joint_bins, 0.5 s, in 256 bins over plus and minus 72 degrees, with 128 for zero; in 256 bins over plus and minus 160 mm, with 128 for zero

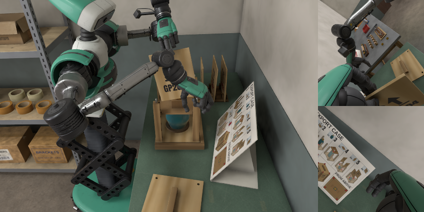R joints 108 81 -81 114 -100 77 -146, 487 -334 378, -1 0 -100, 100 0 -1, 41, tips 15 19 124, 24 74 125, 6 74 126, -10 41 66, -21 40 59. L joints 94 12 -50 101 84 -87 -7, 390 -112 483, 24 -8 -97, -1 100 -9, 1, tips 15 -37 124, 24 -52 126, 7 -54 125, -10 -43 56, -22 -41 51. Torso joints 267. Base. Camera 442 -1067 899, -9 82 -57, 100 7 -6

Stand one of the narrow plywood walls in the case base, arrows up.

128 128 128 128 128 128 128 109 128 128 128 128 128 128 128 128 128 128 128 128 128 128 128 125 131 124 138 120 130 137 0 128 128 128 128 128 128 128 128 128 128 128 128 128 128 128 128 128 128 128
